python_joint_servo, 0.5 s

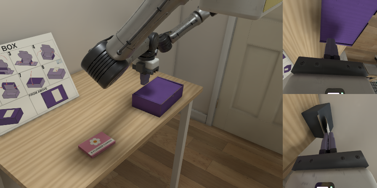R joints 43 36 -94 86 -40 -50 25, 560 -176 924, 93 15 -34, 34 5 94, 0. L joints 30 33 -79 117 36 -90 -8, 294 98 922, 0 0 -100, -100 -6 0, 0. Torso joints 707. Base. Camera -238 873 1408, 50 -71 -51, -80 -60 5
right.servo_j([0.753, 0.633, -1.645, 1.505, -0.701, -0.865, 0.431])
right.gripper.move(0.000)
left.servo_j([0.522, 0.580, -1.375, 2.035, 0.624, -1.562, -0.145])
left.gripper.move(0.000)
torso.move(0.707)
base.move(0.000, 0.000, 0.000)

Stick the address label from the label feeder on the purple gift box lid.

right.servo_j([0.568, 0.652, -1.700, 1.791, -0.876, -1.233, 0.368])
left.servo_j([0.522, 0.580, -1.375, 2.036, 0.624, -1.564, -0.145])
